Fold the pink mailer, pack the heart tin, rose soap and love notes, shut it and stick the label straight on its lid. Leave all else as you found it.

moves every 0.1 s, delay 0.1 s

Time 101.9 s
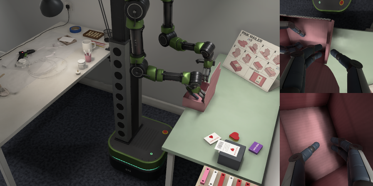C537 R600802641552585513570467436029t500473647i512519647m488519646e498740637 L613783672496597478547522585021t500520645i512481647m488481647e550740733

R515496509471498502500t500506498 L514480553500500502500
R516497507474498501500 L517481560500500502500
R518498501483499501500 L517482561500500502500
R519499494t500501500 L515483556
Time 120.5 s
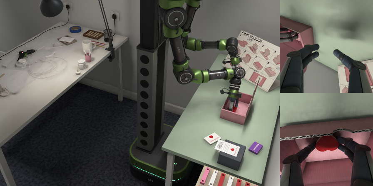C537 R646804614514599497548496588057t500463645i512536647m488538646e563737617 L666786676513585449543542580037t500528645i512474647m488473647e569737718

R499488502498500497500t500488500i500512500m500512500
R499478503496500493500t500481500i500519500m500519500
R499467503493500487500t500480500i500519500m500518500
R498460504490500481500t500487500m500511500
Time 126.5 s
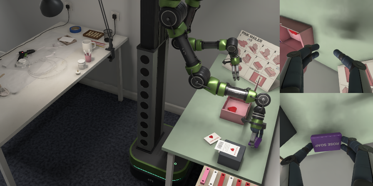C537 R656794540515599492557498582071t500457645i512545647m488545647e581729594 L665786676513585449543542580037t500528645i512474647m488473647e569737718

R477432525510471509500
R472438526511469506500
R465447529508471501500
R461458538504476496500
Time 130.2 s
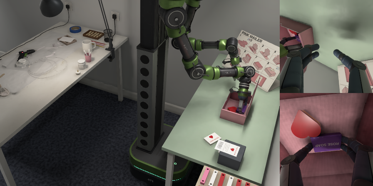C537 R662804618513599496548497588071t500457645i512545647m488545647e579731620 L665786676513585449543542580037t500528645i512474647m488473647e569737718

Rt500501500i500500501m500500501
Rt500498500i500501500m500502500
Rt500497500i500502500m500502500
R499499499t500496500i500503500m500503500
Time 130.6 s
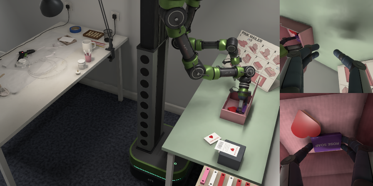C537 R662804618513599496548497588073t500456645i512546647m488547647e579731620 L666786676513585449543542580037t500528645i512474647m488473647e569737718

R499497499t500491500i500508500m500507500
R498489498498500498500t500483500i500515500m500515500
R497478498497500495500t500482500i500516499m500516499
R496467498494500489500m500511499
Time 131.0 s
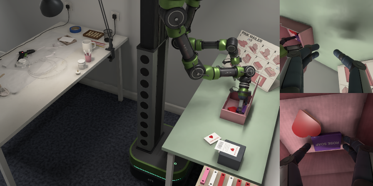C537 R662803617514599496548497588092t500446646i512555648m488555648e579732620 L666786676513585449543542580037t500528645i512474647m488473647e569737718

R495459498492500484500i500505499
R495455499490500481500
R493455496490501482500
R483467481494503487500
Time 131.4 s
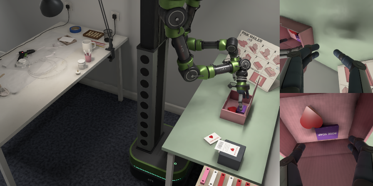C537 R661790617529595488547497588114t500434646i512565647m488565647e569735619 L665786676513585449543542580037t500528645i512474647m488473647e569737718

R470480464499505493500
R459492449504508499500
R452498443507510502500
R448501440508511503500
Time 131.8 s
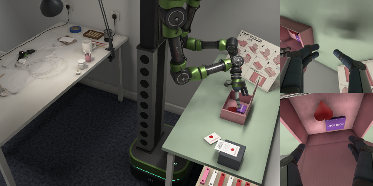C537 R653781607538591483551495586114t500434646i512565647m488565647e556739616 L666786676513585449543542580037t500528645i512474647m488473647e569737718

R446503439509512504500
R445505440509513505500
R445507441508514507500
R444513443506514509500
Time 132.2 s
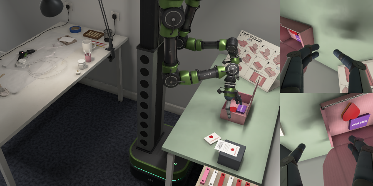C537 R635782587533594488563488577114t500434646i512565647m488565647e543740612 L665786676513585449543542580037t500528645i512474647m488473647e569737718

R444519445504515510500
R445523447502515511500
R447524450502514511500
R455521458501512510500
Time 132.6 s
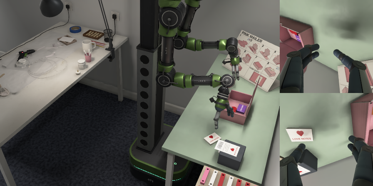C537 R616788568521597490576490564114t500434646i512565647m488565647e537740614 L665786676513585449543542580037t500528645i512474647m488473647e569737718

R465516467501509508500
R479509480
hold
R496501498499501501500
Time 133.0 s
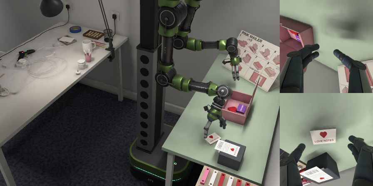C537 R603794555511599491583496555114t500434646i512565647m488565647e538740614 L665786676513585449543542580037t500528645i512474647m488473647e569737718

hold
hold
hold
R501507500t500505500i500495500m500495500
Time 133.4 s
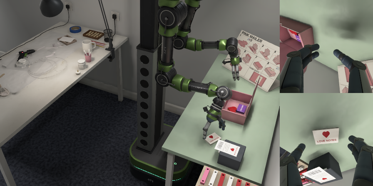C537 R602794555510599490584498554114t500434646i512565647m488565647e538740614 L665786676513585449543542580037t500528645i512474647m488473647e569737718

R501513499
R501519499t500504500i500495500m500495500
R501520499t500504500i500495500m500495500
R500520500t500504500i500495500m500495500
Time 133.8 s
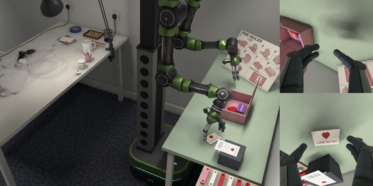C537 R603798554509599490584498554105t500439646i512561646m488560647e538740614 L665786676513585449543542580037t500528645i512474647m488473647e569737718

R499518500t500504500i500495500m500495500
R499513501t500504500i500495500m500495500
Rt500504500i500495500m500495500
Rt500504500i500494500m500495500
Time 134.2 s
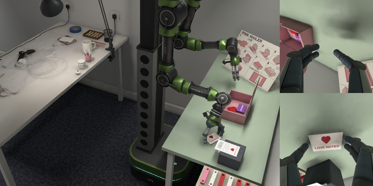C537 R603804554509599490584498554094t500443646i512555646m488554647e539740614 L665786676513585449543542580037t500528645i512474647m488473647e569737718

Rt500505500i500494500m500495500
Rt500505500i500494500m500495500
R499500500t500505500i500494500m500495500
Rt500499500i500499500m500495500
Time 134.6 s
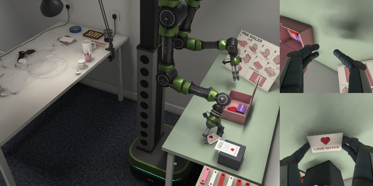C537 R603805554510599490584498554084t500448646i512549646m488549647e539740614 L665786676513585449543542580037t500528645i512474647m488473647e569737718

Rt500502500i500498500m500499500
Rt500506500i500496500m500497500
Rt500511500i500493500m500494500
hold
R499500501t500510500i500491500m500492500
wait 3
R499494501
R500487502
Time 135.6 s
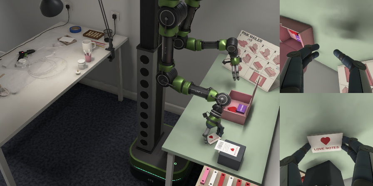C537 R603805554510599490584498554080t500450645i512547646m488547646e539740614 L665786676513585449543542580037t500528645i512474647m488473647e569737718

R507478507500496500500
R515471515500491500500
R526467527500485500500
R535466537500481500500
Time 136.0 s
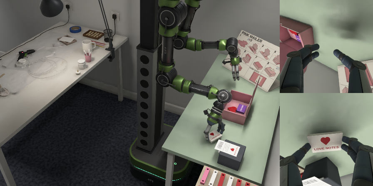C537 R605799556510599490582498558080t500450645i512547646m488547647e538740614 L665786676513585449543542580037t500528645i512474647m488473647e569737718

R542468546500478500500
R546471551500477499500
R547474551501477498500
R546476550501478497500
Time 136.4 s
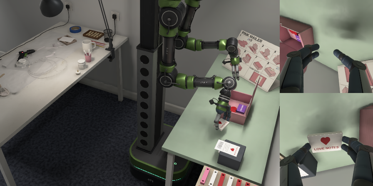C537 R616790568511599492568498573080t500450645i512547646m488547647e541740613 L665786676513585449543542580037t500528645i512474647m488473647e569737718

R543480549501479497500
R541485551500481497500
R539492553498487495500
R538498556495493491500
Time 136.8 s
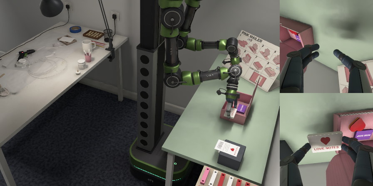C537 R632782585515599495547497588080t500450645i512547646m488547647e548740612 L666786676513585449543542580037t500528645i512474647m488473647e569737718

R535502557492500486500
R532504556490505482500
R525504550490507479500
R519503542492507480500
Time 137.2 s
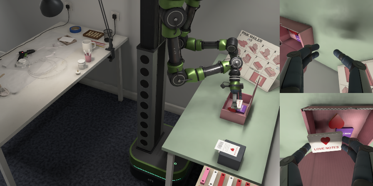C537 R646781603526596490540499591080t500450645i512547646m488547647e554739615 L666786676513585449543542580037t500528645i512474647m488473647e569737718

R511501527495505485500 L499499500
hold
hold
hold
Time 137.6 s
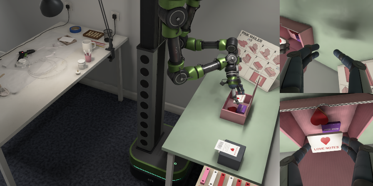C537 R653782617545587478547498588080t500450645i512547646m488547647e554739617 L665786676513585449543542580037t500528645i512474647m488473647e569737718

hold
hold
R499510500504500507500
R500522499508500515500
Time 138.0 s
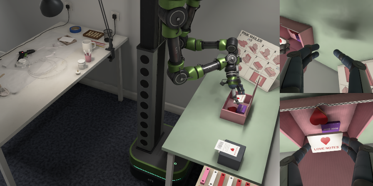C537 R653782617545587478547498588080t500450645i512547646m488547647e554739617 L666786676513585449543542580037t500528645i512474647m488473647e569737718

R501531498511500521500
R502534498512500523500
R501533499511500520500
R500529499509500515500
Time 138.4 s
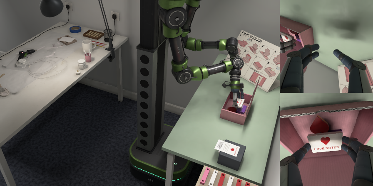C537 R653791616527596488548498588080t500450645i512547646m488547647e563737618 L666786676513585449543542580037t500528645i512474647m488473647e569737718

R499519500505500508500
hold
R499502500
hold
